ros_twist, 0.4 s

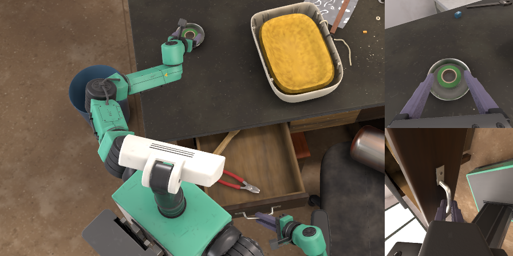R 283 -109 686, -7 77 -64, -48 -59 -65, 10. L 601 497 807, 67 38 -64, 49 -87 0, 67. Camera -123 -333 2354, 27 33 -90, 68 -73 -6

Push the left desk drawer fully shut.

right_twist: {linear: {x: 0.106, y: 0.135, z: 0.000}, angular: {x: 0.00, y: 0.00, z: 0.00}}
right_gripper: {position: 0.000}
left_twist: {linear: {x: -0.071, y: -0.040, z: 0.137}, angular: {x: 0.00, y: 0.00, z: 0.00}}
left_gripper: {position: 0.067}
